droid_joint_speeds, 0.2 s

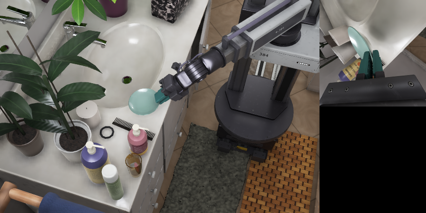R joints 34 32 32 -25 -50 128, 499 -376 78, 35 -63 -69, -31 62 -72, 6. Torso joints 515. Base. Camera 1242 -103 1257, -51 -19 -84, -31 95 -2

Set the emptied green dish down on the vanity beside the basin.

[0.00, -0.002, -0.002, -0.01, 0.01, 0.01, 1.00, -0.100, 0.000, 0.000, 0.00]
